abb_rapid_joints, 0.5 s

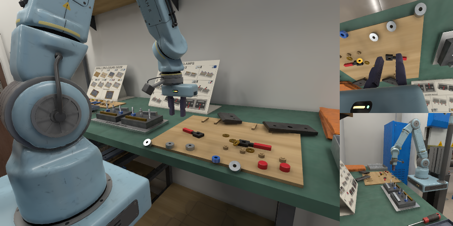R joints 8 16 1 137 -8 31 -15, 390 -40 116, 1 0 -100, -1 100 0, 29. Torso joints 538. Base. Camera -61 -343 267, 79 55 -28, 56 -83 -6
MoveAbsJ [7.7,16.0,0.8,136.8,-8.2,31.2,-14.9], vmax, fine, tool0;
g_MoveTo 29.0;
Set_torso [537.7];
Set_base [0.0,0.0,0.0];

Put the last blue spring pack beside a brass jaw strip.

MoveAbsJ [26.8,17.1,-1.0,137.3,-6.5,29.2,-36.4], vmax, fine, tool0;
Set_base [0.0,0.2,0.0];
